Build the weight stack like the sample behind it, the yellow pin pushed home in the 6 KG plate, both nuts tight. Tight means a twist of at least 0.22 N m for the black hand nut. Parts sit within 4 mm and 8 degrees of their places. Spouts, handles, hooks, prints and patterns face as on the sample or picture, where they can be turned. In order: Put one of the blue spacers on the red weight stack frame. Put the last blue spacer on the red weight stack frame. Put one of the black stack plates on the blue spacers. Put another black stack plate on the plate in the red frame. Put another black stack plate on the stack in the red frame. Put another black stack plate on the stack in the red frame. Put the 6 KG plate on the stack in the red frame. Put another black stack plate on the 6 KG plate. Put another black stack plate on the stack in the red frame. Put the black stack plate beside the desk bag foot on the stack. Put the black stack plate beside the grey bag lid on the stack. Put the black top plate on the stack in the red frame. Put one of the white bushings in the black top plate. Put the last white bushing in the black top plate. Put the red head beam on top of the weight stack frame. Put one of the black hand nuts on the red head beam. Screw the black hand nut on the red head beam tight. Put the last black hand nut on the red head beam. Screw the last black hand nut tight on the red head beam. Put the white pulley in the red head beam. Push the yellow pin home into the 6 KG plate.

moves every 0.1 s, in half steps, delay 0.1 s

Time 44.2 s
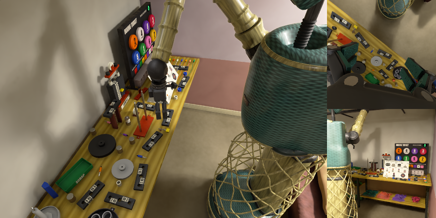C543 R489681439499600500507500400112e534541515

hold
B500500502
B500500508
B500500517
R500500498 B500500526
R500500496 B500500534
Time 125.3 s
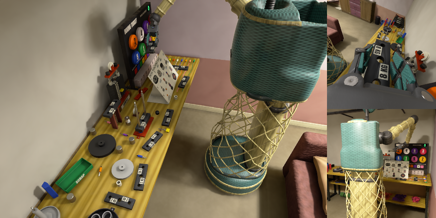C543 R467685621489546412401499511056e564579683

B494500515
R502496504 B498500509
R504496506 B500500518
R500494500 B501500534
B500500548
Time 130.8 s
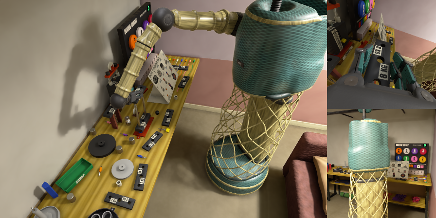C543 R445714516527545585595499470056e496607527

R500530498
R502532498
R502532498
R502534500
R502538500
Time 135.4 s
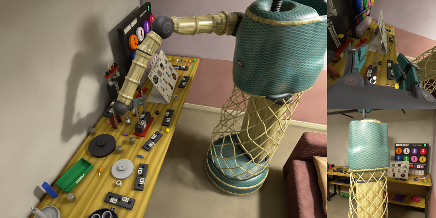C543 R448721516528545585595500469076e495612526

R580450592500504500500e513396565
R590484596e509424561
R591512598e503450554
R590536596500504498500e496474546
R588550592e490492540
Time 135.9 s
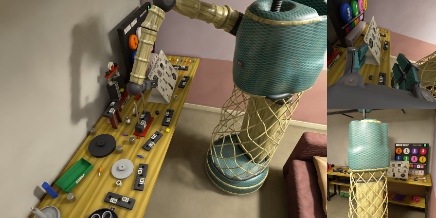C543 R469711540529545584594501467076e498586541

R584560592e486506533
R582566594500502500500e482518531
R578568592500504500500e479528529
R574570594e477536527
R568570595e475540527
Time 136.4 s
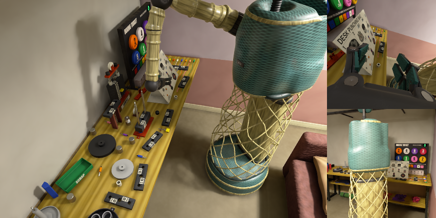C543 R491727565531545584594500465076e494588550

R563568597e475546527
R559566599e475548529
R557566603500502500500e475554531
R553562607e476554533
R551562611e476558535
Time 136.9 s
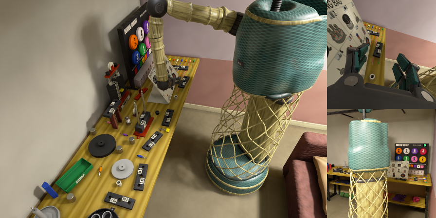C543 R508746592532544584593500464076e487602557

R547560610498502502500e478560537
R543560612e480566537
R539560612e482572539
R537562612e482572545
R533562608e486578545
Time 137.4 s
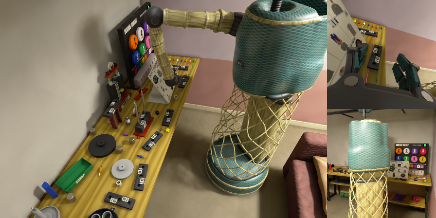C543 R521763622534545583593500462076e482619567

R529564602500502500500
R522558579
R512544547
R505528520
R502512504
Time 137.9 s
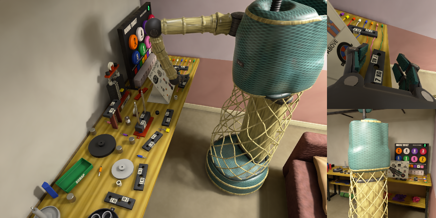C543 R528779646535544582592500461076e479639577

hold
R500498498
hold
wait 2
R498500498
hold
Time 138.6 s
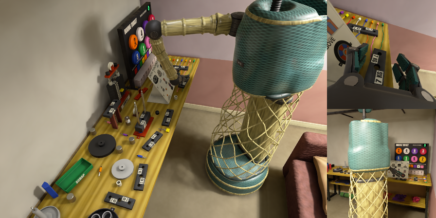C543 R528780646535545582592500461076e479640578

hold
hold
R500512500498500502500e500510508
R500528500
R500540502
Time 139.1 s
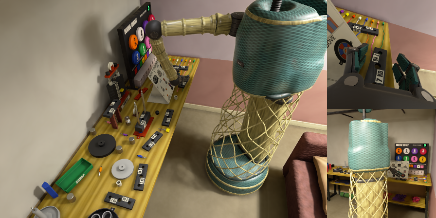C543 R528782646534546582592500461076e479641578

R502544500
R500536500e502536506
R502524500
R500512500
R502504498
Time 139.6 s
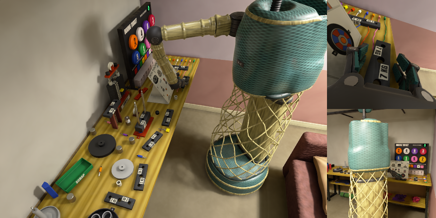C543 R528792647534546582592500461076e479650579

hold
R500498500498498500460
R500498500498500500460
R502500500500500500460
R500500500500500500460
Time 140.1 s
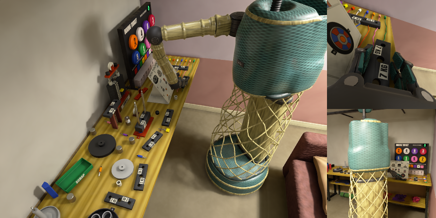C543 R528792646534546582592500461055e479651579

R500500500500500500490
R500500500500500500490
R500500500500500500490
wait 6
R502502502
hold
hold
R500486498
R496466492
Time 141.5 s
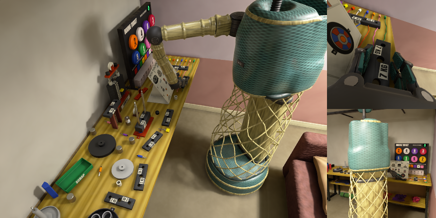C543 R528792646534547582592500461056e479651579

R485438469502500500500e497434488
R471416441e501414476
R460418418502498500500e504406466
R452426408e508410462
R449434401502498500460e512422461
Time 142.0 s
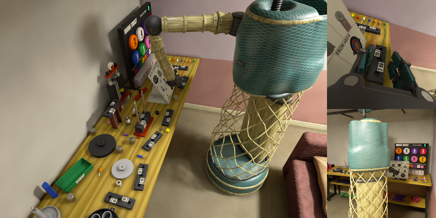C543 R521774633533547582593500463045e479633574

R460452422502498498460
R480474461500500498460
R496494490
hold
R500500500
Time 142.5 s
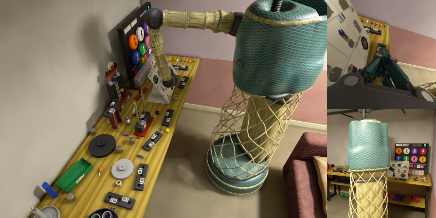C543 R514766621533546582593500463000e481620569

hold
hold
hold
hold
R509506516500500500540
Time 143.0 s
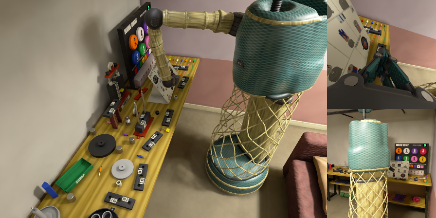C543 R514766621533546582593500463000e481620569

R520512535500500500540
R535524564500502500540e493532528
R544536588500502500540e490548538
R546542594500502500530e492560542
R536540580
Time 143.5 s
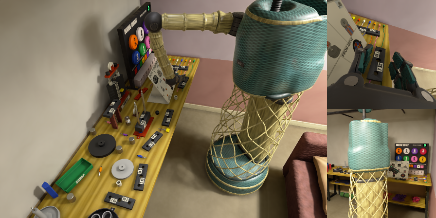C543 R522772636534546582593500462058e480627574

R522538549
R511534521
R504522504
hold
hold
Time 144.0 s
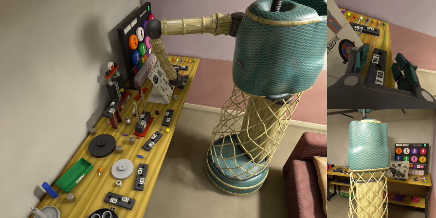C543 R526781646534546582592500462070e479639578

hold
hold
hold
R500498498
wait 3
R502514498
R502528498
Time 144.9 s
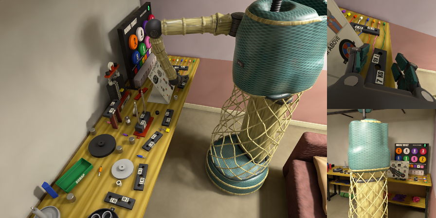C543 R526781645534546582592500462070e479639578

R500540498e500538502
R500544500e502544508
R502536500e502538506
R502524500
R500512498
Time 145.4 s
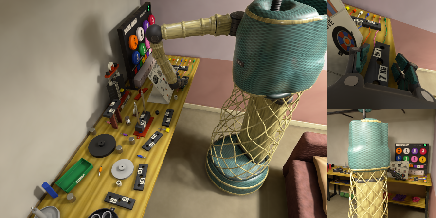C543 R526790645534546582592500462070e479649579

hold
hold
R502498500500500502460
R502498500500500500460
R500500500500500500460
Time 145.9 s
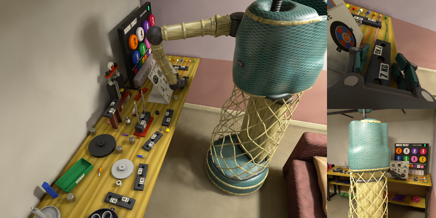C543 R526792645534546582592500462070e479650578

R500500500500500500460
R500500500500500500490
R500500500500500500490
R500500500500500500490
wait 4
R500484498
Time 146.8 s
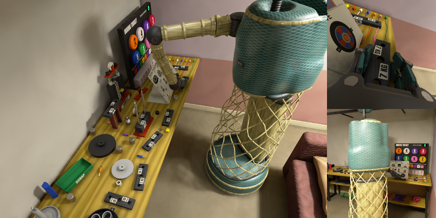C543 R526792645534546582592500462056e479650579

R496464490
R487436469502498500500
R475414441e501408476
R466408418e505400474
R460418408502500500500e510410468
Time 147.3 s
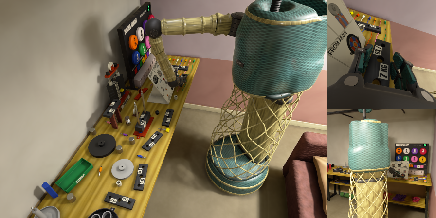C543 R522778637533547582593500463056e479637575

R457426404e514422461
R453430400502498500500e516426463
R453430398
R453432398
R455434398502498498500e520440465
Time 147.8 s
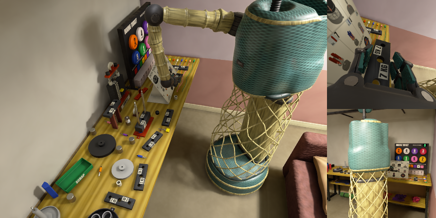C543 R510759611532547582593500464056e483614566

R453434398e522442467
R449432399e523444469
R449430399500498500500e523448471
R451428400e523452469
R449430399e524458465
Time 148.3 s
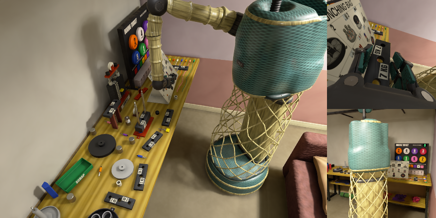C543 R496741584531547583594500466056e489598558

R447430401502498500500e524464465
R443432403e522470465
R441434403e520476465
R439436403e518484465
R436440405500498500500e516492463
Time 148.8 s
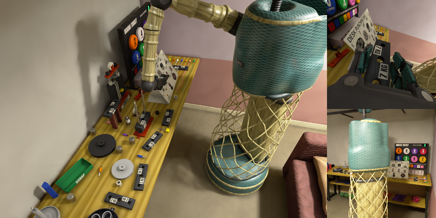C543 R481723558530546583594500466056e494588549

R430444405502496500500e514500459
R426448404e510510456
R424454406e506522454
R420464406500498500500e502534452
R418472408500496502500e498546450
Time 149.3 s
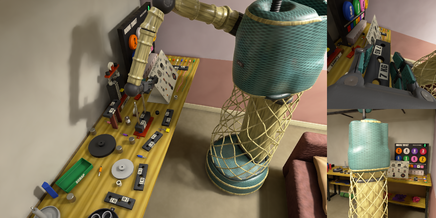C543 R461710533529546584595500468056e497589539

R426492420
R439510435
R462522460502498500500
R483526483
R496516498
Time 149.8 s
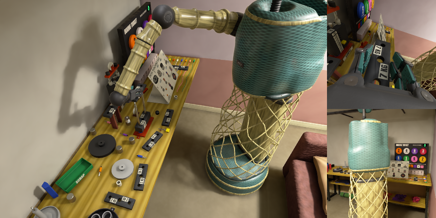C543 R445711516527547584595500469056e496603528

hold
hold
hold
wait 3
R504494500
hold
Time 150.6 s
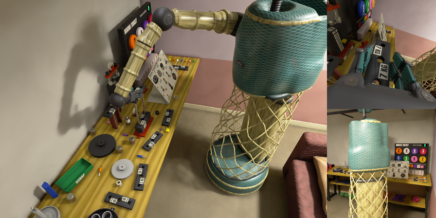C543 R445713516527547584595500469056e496606527

R502496500
hold
hold
R500504498504498498500
R502514498
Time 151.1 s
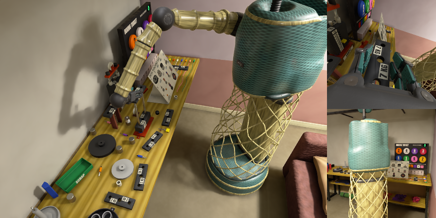C543 R445713516527547584595500469056e496606527

R502524498502500498500
R500528500
R502532500e492530502
R502534500
R502536500
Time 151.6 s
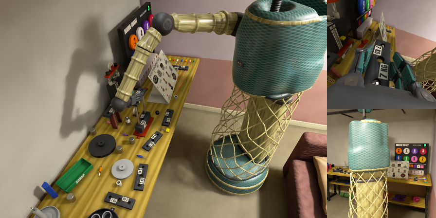C543 R445721516527546585595499470056e494613526

R502542498
R502548500
R500548500
R502548500
R502548498
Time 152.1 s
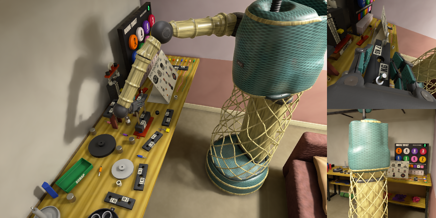C543 R445734516527546585595499470056e493623524

R502548498
R502550498e498548498
R502550498
R502548500
R502548500
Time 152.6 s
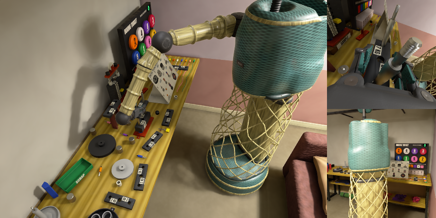C543 R445748516527546585595499470056e492636522

R502548498
R502548498
R502548500
R502546500
R502542500
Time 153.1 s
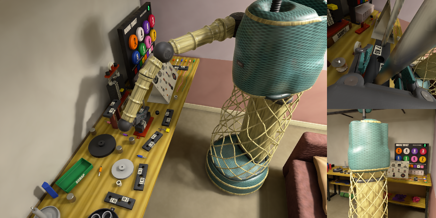C543 R445763516527546585595499470056e494651520

R502530500
R502518498
R500504498
hold
hold
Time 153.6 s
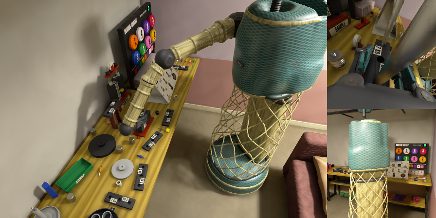C543 R445771516527545585595499470056e495659520

R502500500500500500520
hold
hold
hold
R498498492
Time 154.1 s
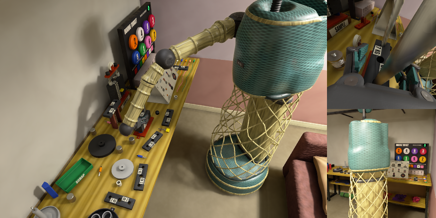C543 R445771516527546585595500470076e495660520

R495490478
R490474461e506508492
R484452447e509498486
R484426455
R491402476
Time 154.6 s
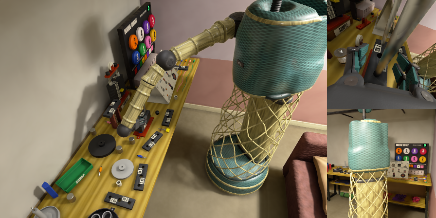C543 R442766508527546585595499470076e496660517

R500384504
R511378529
R518380543e488354537
R522382551e494358546
R531388556e502364548
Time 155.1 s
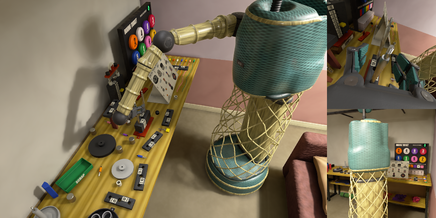C543 R443736510526546585596500470076e494629520

R541398556e510372547
R561416555e516384545
R582440554e520396541
R596460553e522410537
R600474549e523424531
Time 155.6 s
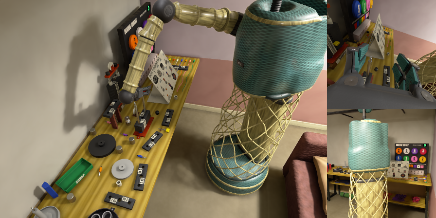C543 R458712525526546585596500471076e497595532

R586484540e517446525
R561490529
R533496516
R514500507
R504500500
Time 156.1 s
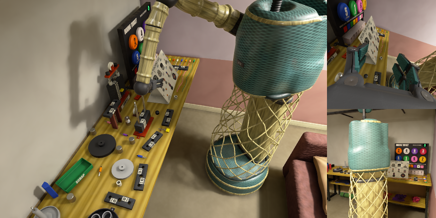C543 R477708534526546585596500470076e502582537

hold
hold
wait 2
R498502500
hold
R500500498
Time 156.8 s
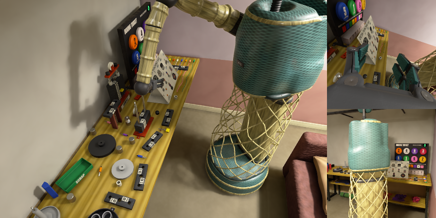C543 R477708534527546585595499470076e502582538

hold
hold
hold
B503500506
B507500517
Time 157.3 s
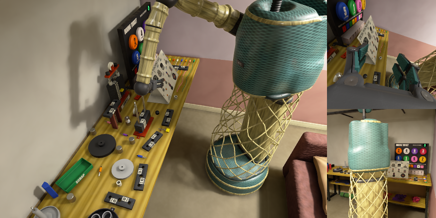C543 R477708534527546585595499470076e502582537

B512500529
R498502494 B517501540
R500500494 B521501551
R500500494 B525501559
B528502566
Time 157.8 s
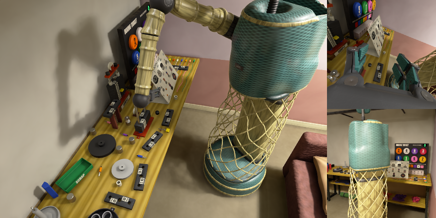C543 R471708506515546588599499484076e496582516

B531502573
B532502576
B533502577
R504498500 B533503578
B532502575
